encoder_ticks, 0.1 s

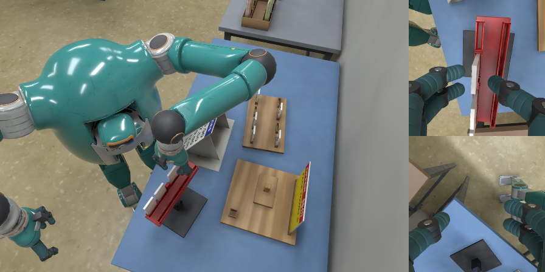R joints 113 92 -89 126 -68 86 58, 344 -279 244, -2 1 -100, -100 4 2, 60, tips 0 -39 145, 12 38 147, -12 38 147. L joints 107 55 -69 114 -66 94 111, 349 82 264, -10 -1 -100, 89 45 -9, 25, tips 0 21 145, 12 -21 146, -12 -21 146. Torso joints 478. Base. Camera 677 -16 959, -45 28 -85, 53 85 0
3336,3093,1036,3485,1278,3024,2710,60,0,-39,145,12,38,147,-12,38,147,3264,2670,1264,3340,1302,3117,3309,25,0,21,145,12,-21,146,-12,-21,146,478,0,0,2048

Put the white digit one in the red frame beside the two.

3337,3092,1037,3486,1278,3024,2711,61,0,-40,145,12,38,147,-12,38,147,3260,2744,1286,3372,1330,3139,3289,28,0,24,145,12,-22,146,-12,-22,146,478,0,0,2048
